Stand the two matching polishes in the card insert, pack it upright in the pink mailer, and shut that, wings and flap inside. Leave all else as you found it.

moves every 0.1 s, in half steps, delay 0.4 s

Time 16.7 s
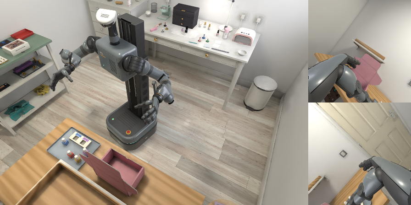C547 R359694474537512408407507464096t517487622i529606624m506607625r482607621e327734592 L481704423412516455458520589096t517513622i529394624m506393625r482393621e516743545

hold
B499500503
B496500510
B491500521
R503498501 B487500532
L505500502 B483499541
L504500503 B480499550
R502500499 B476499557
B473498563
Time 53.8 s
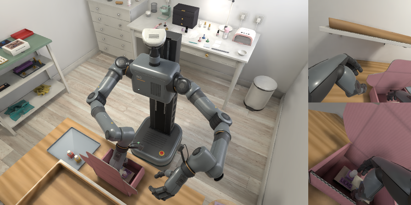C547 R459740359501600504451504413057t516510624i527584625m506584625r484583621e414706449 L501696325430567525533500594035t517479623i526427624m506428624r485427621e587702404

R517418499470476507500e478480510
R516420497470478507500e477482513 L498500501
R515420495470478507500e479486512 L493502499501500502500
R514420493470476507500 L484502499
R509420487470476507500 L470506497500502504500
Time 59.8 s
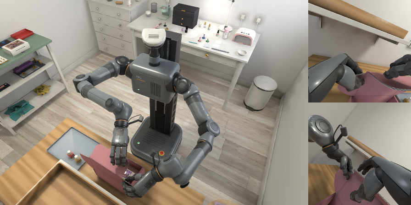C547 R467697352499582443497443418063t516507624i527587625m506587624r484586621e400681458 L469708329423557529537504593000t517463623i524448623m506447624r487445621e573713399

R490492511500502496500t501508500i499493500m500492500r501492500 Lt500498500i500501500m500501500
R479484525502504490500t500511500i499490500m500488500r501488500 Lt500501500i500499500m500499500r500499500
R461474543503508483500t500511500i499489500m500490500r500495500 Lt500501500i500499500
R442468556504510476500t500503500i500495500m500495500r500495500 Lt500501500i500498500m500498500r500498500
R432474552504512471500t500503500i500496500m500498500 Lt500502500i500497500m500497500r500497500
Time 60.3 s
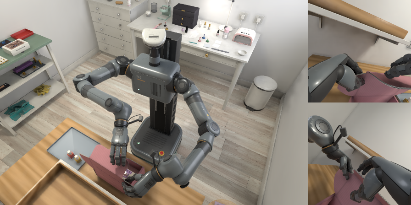C547 R467696353500582443496443418058t517510624i527584625m506583624r484583621e399681459 L469708329423557528537504593000t517464623i524448623m506447624r487445621e573713399

R428484539505514469500t500500499i500497499 L501500502t500505499i501494500m500492500r499492500
R428494525506514466500t500506499i500494499m500498500 L504502498502498499500t500507500i501490501m500490500r499491500
R429500518506514466500t500501500i500499500m500499500 L508502494501494497500
R430504515507514468500t500506500i500497500m500498500 L514502493500492496500i501494501
R431504517507514468500t500499500i500502500m500501500 L521502492500490496500
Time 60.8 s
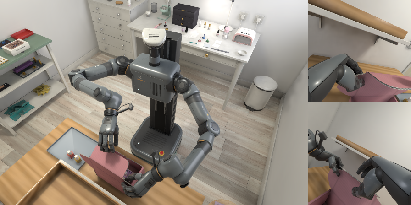C547 R450689365515582445473450418037t517519623i526572625m506573624r485574621e387682472 L469708329423557528537504593010t516468623i524442623m506440624r486439621e573713399

R432504515505516469500i500502500m500501500 L524502491500488496500r500499500
R431506513505516469500 L524502489501488493500
R433510512504514467500 L522502490501488493500
R436518510504514467500 L520500491500488496500
R438528505507514468500 L515500495501492497500
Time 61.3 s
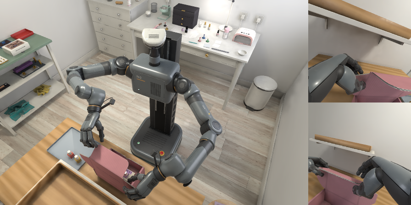C547 R434690369530579447451465420034t517522623i526572624m506573624r485574621e380686485 L473709327423559523530503595021t516472624i525435624m506435624r486434621e577710400

R443534500507514468500 L511502495501494497500
R449542495505514469500
R457546494505512473500
R469538495504510480500
R482524495501506488500
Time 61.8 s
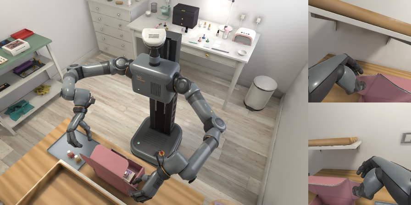C547 R417695371546570446433487427036t517521623i526573625m506573624r485574621e377691494 L478709324424562516521501598021t516472624i525435624m506435624r486434621e580707401

R493510499499502494500
hold
hold
hold
hold
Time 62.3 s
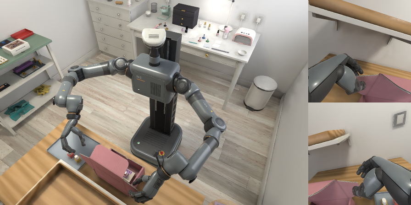C547 R410703369553563444427500431036t517521623i526573625m506573624r485574621e377695497 L478709324424563516521500598021t516472624i525435624m506435624r486434621e580707401

hold
R506508490t500504500i500495500m500495500r500495500 Lt501495500i500504500m500504500r500505500
R514516482 L500500500500502500500
R519524475t500504500i500495500m500495500r500495500 L502500499499504498500t500495500i500505500m500504500r500505500
R521528470t500503500i500495500m500495500r500495500 L501500497499504498500t500496500i500505500m500504500r500505500
R517524474t500503500i500495500m500495500r500495500 L500498500500504500500t500496500i500505500m500504500r500505500
R514516482t500503500i500495500m500495500r500495500 Lt500496500i500505500m500504500r500505500
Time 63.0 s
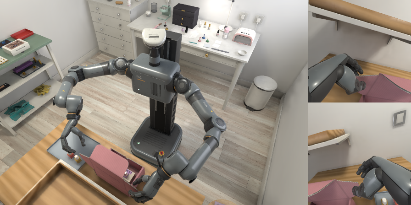C547 R411705368554563444427500431031t517523623i526570625m506571624r485571621e377696495 L478709324424563516521501598017t517470624i525436625m506437624r486436621e580707401

R507508492t500503500i500495500m500495500r500495500 Li500505500m500504500r500501500
Rt500503500i500495500m500495500r500495500 L498500501t500501500i500505500m500504501
Rt500503500i500495500m500495500r500495500 Li500504500m500504501
Rt500504500i500495500m500495500r500495500 Lt500498500i500501500m500500499r500502499
Rt500504500i499495500m500495500r501494500 Lt501493499i500502499m500500499
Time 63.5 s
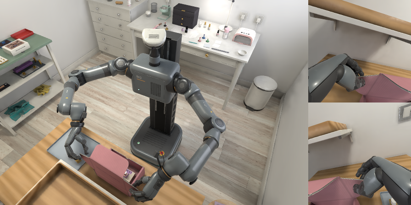C547 R416710362553563444427500431018t517528623i525562625m506562625r486563621e379699489 L478709324425563518524501597005t517465624i524445625m506443624r486442622e579708400

Rt500504500i499494500m500495500r501494500 L501500502t501489497i500503498m500501499
R504500503500506500500t500504500m500495500r500499499 L502500504500494500500t501488496i500504498m500502499r500502499
R508500507500512500500t499500500i500498499m500499500r500498499 L503500507500488500500m500503498
R515500513500522500500t500503499i500498499m500500499 L506498517499478503500i500506498m500504498
R518500516499530498500t501507498i500497498m500499498r500498499 L507500523499470503500
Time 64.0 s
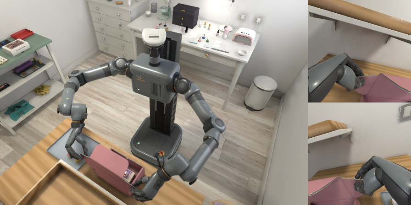C547 R416710362553563444427500431006t517532623i524555625m506555625r487556622e379699489 L478709324425563518524501597001t517464624i524448624m506445624r486442621e579708400

R522500518497536499500t501509497i500496498m500498498 L505500529501466502500
R526500517497536499500m500498499r500497499 L502500532502466504500
R528500513496536497500i500496499m500497499r500497499 L498500534500466504500
R534502511496536497500 L493502537501466506500
R538502511496536497500 L489502538501466506500
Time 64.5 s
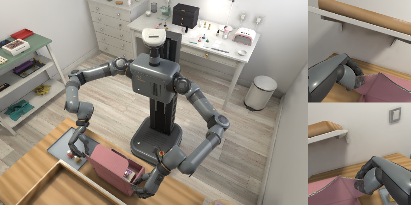C547 R418710364542563434416500446001t516535623i524550624m506553624r487556621e379697488 L479710327422562504506501600000t516462623i524448624m506445624r486442621e587701404

R542504509496536497500t502506499i500494498 L487504537502466504500
R542506505496532497500 L486504535502470504500
R541508503496528497500 L483506535500474504500
R540510501496522497500e531484452 L481508535500480504500m500501500
R540512501497516499500m500500501e531472457 L480512534502486504500
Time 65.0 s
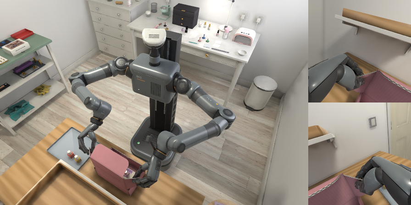C547 R424711368519560422403501477000t516536622i524552625m506552624r487553620e384697477 L479710335422559478473500596000t517462623i524447625m506446624r487444620e590697405

R538516500497508499500m500499500e521474470 L484516532500494504500
R535520503496500497500e510480484 L488520530500502504500
R528526509495488498500e494482505 L495526527498514505500
R521534512494478501500e478494524 L500532524498524505500
R518538514496472500500t498510497m500499499 L503536521498528505500
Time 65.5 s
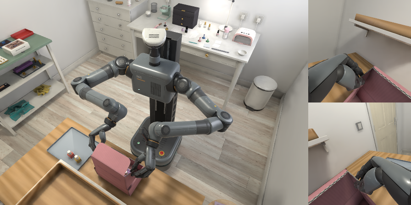C547 R433712369502556417400502499001t518535623i524554625m506551624r487553620e391694466 L476711343425555462454499589000t518463624i524445625m506447623r487444620e587699403

R514542511497472499500 L503540516500528504500
R510540511497472499500 L505536511500526504500t499489497
R506534513498474501500 L506530508499524503500
R502524510498482501500 L507520506498518501500
R500514504500490500500 L504510503
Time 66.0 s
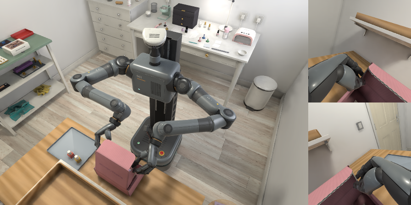C547 R438717374511549414401501488006t519532624i524559627m506552624r487553620e387692472 L479717349418549470466500594006t518465624i525440627m506446624r487444620e596698410

hold
L496502502
Ri499487495m500500501
hold
Rt500508498i499490497 L496502502502502499500
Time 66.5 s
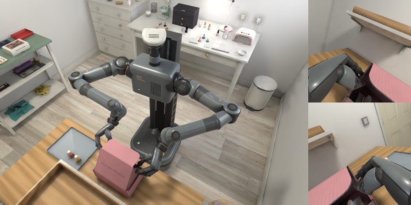C547 R437722377521547414403500476006t517532624i524557626m506552624r487553620e383693479 L481721350414547479477502597007t517466625i525441626m506446624r487444620e600695414

R504504498t500503499i500497499m500500499 L496502502502488499500t500489497m500501500
Rt500499500i500501500m500500499r500501500 L496502502500476500500i499513496
Rt500499500i500502500m500501500r500502500 L498500501500482500500t501490497
Rt500498500i500502500m500502500r500503500 Li499511496r500499500
Rt500498500i500502500m500503500r500503500
R499502498500498500500t500495499i501506499m500508500r499507500 Lt502491498
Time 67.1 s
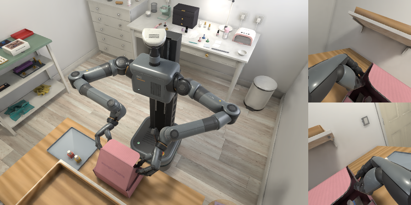C547 R438722377522547414403500475008t517531624i524558626m506552623r487553620e383693479 L481721350416546471468501595005t516466624i524442626m506446624r487444620e598698413

Rt500492499i502516499m500513501r499512501 Li499510497
R500502500t500488500i502518498m500514501r499511501
R502500504t500485500i502516499m500515501r499513501
R504500509t500483500i501512499m500517500r499515500 Lt501492498
R509500518t500483500i501512500m500518500r498520500
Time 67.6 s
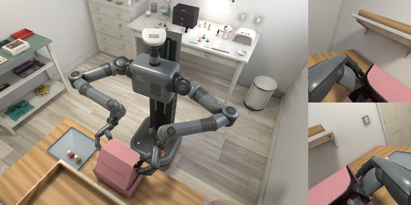C547 R438722377523547415403500474022t517525624i525567626m506561624r486562620e383693480 L481721350417546469466501594005t516466624i524443626m506447624r486443620e598699412

R515500531t500487500i501511500m500517500
R513498547t500494500r499512500 L498502501500500500500
R509494556503498501500t500499500
R494482547512492507500
R478472533522484514500
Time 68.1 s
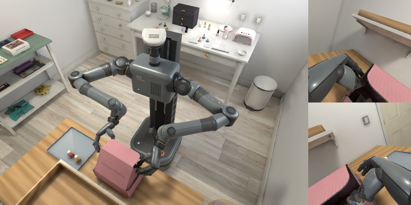C547 R440722381523547415404500474071t517501624i528590625m506588625r484587621e382693481 L481721350417546469466501594005t516466625i524443626m506447624r486443620e598699412

R474464521526480517500
R478464515526480517500
R486464502526478517500 L500500500
R491466491526478518500
R496464482526480518500
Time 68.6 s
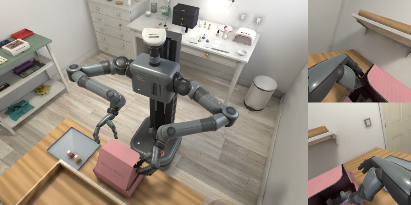C547 R437717392526560424407496464076t517500624i528593625m506593625r483593621e378684492 L481721350417546469465501594005t516466625i524443626m506447624r486443620e598699412

R502466477526480517500
R507466472526480517500
R508466470525478519500
R511470466525478519500
R513472463526480517500
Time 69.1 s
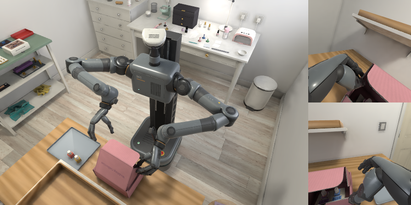C547 R435709391527580447416492446076t517500624i528593625m506593625r483593621e379676493 L481721350417546469465501594005t516466625i524443626m506447624r486443620e598699412

R517476461526480517500
R522480458525480519500
R531486452525480519500
R537492447524480518500
R547502440524480518500
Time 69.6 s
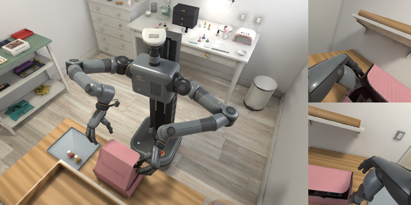C547 R439701382521594473430495429076t517500624i528593625m506593625r483593621e386671479 L481721350417546469465501594005t516466625i524443626m506447624r486443620e598699412

R552510438524480518500
R547520449518484514500
R536526463511490508500
R519522480504496505500
R507514492
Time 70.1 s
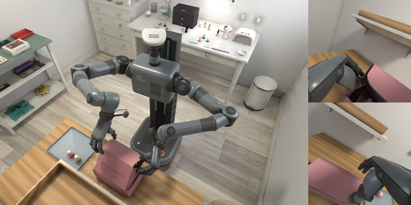C547 R449701369507600500445503416076t517500624i528593625m506593625r483593621e403667459 L481721350417546469465501594005t516466625i524443626m506447624r486443620e598699412

R502506499
R500502500
hold
hold
R500502500 Lt501493499i499507498
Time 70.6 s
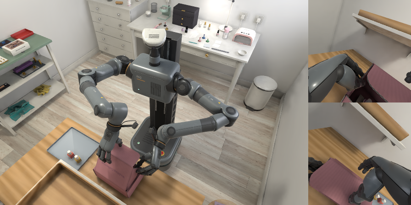C547 R455706364502600505449506414076t517500624i528593625m506593625r483593621e410668453 L481721350417546469465501594005t517466625i524444626m506447624r486443620e598699412

R500504500 L500500500t500498499i500502499
R500506500499502498500 Lt500501500i500499500m500499500
R500508500 Lt500501500i500499500m500498500r500498500
R498508501 Lt500502500i500498500m500497500r500497500
R498506501 Lt500502500i500498500m500497500r500497500
Lt500505499i501493499m500494500r499494500
L500500500t500508499i501489499m500489500r499490500
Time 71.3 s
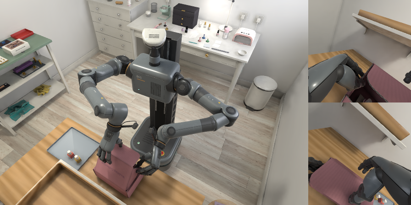C547 R455707363503600504448505415076t517500624i528593625m506593625r483593621e410669453 L481721350417546469465501594007t517468625i524442626m506446624r486443620e598699412

Rt500500499 L502500504500502500500t500512499i501487499m500486500r499486501
L506500508500504500500t500514499i501486499m500485500r498482501
R501500502 L514500516500508500500t500516500i501485500m500483501r498483501
L523498525500512500500t500517500i502484500m500482501r498482500
R501504502 L539496530500518500500t500515500i501485500m500483500r499485500
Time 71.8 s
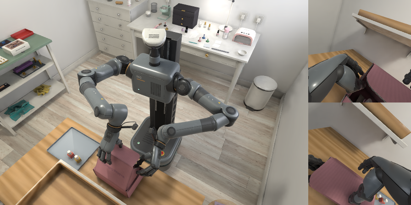C547 R454708363503600504448506415076t517500624i528593625m506593625r483593621e410669453 L481722350417546469466501594023t517474624i525433625m506436624r486433620e598699413

R501510502 L551496529501522497500t500508500r499492499
R501518502t499500501 L564488505504518485500r500498499
R501524502 L569480478505514473500r500502500
R500528500501500497500 L560472454503510468500
R499528498503500496500 L547472445503510468500r500501500
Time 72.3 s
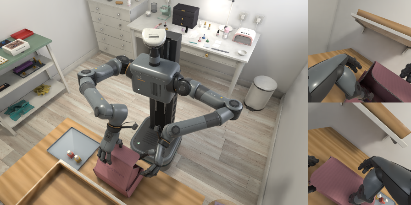C547 R455709364503600505448506415076t517501623i528593625m506593625r483593621e410670453 L490721357414547480478501598074t516499624i528408625m506408625r483405621e605683423

R498528496505500497500 L533476443503510470500
R498526496505500497500 L522478443504510471500
R498520496504500498500 L513484456502510477500
R499516498504500498500t501502500i500497500m500499500r500497500 L507490472501506484500
Rt501507501i500495501m500498500r501494500 L502494486500502491500
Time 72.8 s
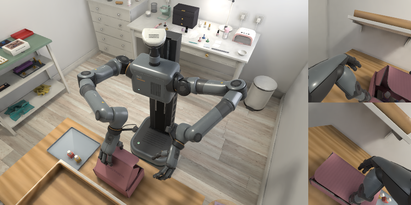C547 R455714364505600506448508415076t516500624i528593625m506593625r483593621e409673453 L503716348427568490488502599076t516499624i528407625m506407624r483407621e606671428

L500498496
Rm500498500r500500499
Rr500500499
Rm500498500r500499500
Rt500504500
